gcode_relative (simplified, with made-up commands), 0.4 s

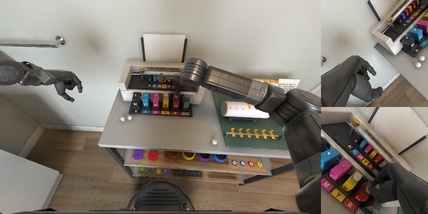R 521 -78 121, 1 -1 -100, 99 11 1, 0, tips 15 42 122, 17 52 123, 6 44 73, -10 40 65, -21 39 58. L 441 343 192, 0 -1 -100, -96 27 -1, 21, tips 15 -22 124, 15 -72 126, 7 -44 74, -10 -40 66, -21 -39 59. Base. Head 0 50. Camera 79 2 564, 62 0 -78, 0 -100 0

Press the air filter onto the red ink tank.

T1 G91 G1 X-1.4 Y-0.6 Z-7.9
T1 M100 (thumb) 0.8 6.8 -2.0
T1 M100 (index) 1.2 -7.6 -1.8
T1 M100 (middle) 0.0 0.2 -4.8
T1 M100 (ring) 0.0 0.0 -3.4
T1 M100 (little) 0.9 0.0 -2.3
T2 G91 G1 X-0.8 Y0.1 Z0.4 A0.0 B0.0 C0.0 S20.6
